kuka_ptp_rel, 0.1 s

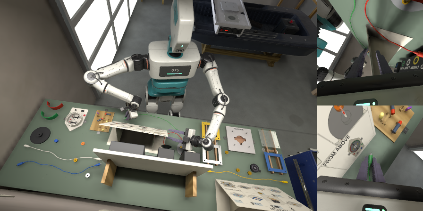R joints 96 67 -120 135 -110 91 144, 287 -347 24, -6 -33 -94, -95 -26 15, 13. L joints 77 11 -86 44 -40 88 117, 483 -48 123, -49 -71 -49, 83 -23 -50, 40. Torso joints 401. Base. Camera 862 -223 1112, -52 10 -85, 10 99 6

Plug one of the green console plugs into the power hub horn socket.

R: PTP_REL {A1 2.01, A2 0.11, A3 1.87, A4 0.57, A5 3.54, A6 2.29, A7 -2.14}
R: GRIP(0.0)
L: PTP_REL {A1 -0.62, A2 -0.26, A3 -0.20, A4 1.18, A5 -0.27, A6 -1.49, A7 0.40}
